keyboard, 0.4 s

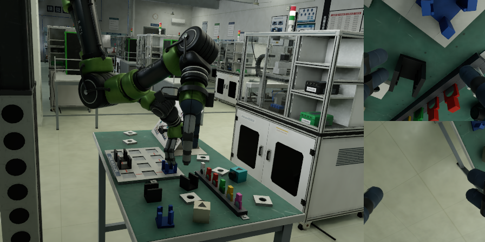R 31 227 653, 0 100 0, 9 0 100, 90, tips 0 -54 146, 12 53 147, -12 53 147. L 18 445 1158, 14 98 -11, 58 1 82, 76, tips 0 47 145, 12 -46 147, -12 -46 147. Base. Camera 530, 2 24 97, 100 -7 0

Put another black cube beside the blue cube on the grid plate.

L> d30 f7 s43 k6 e11 l7
